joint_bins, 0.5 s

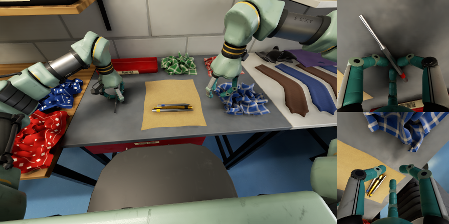R joints 108 46 -93 112 -114 116 27, 446 -220 880, 0 0 -100, -100 -1 0, 36, tips 0 -26 146, 22 13 147, -23 13 147. L joints 82 34 -74 89 -142 125 104, 550 200 779, 0 0 -100, -10 99 0, 20, tips 0 19 132, 16 -9 132, -15 -9 132. Torso joints 182. Base. Head -5 51. Camera 101 -7 1211, 62 -5 -78, -8 -100 0

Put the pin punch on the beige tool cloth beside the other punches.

128 128 128 128 128 128 128 65 128 128 128 128 128 128 128 128 128 128 128 128 128 128 128 128 21 128 130 129 124 131 128 132 131 128 128 128 128 128 128 128
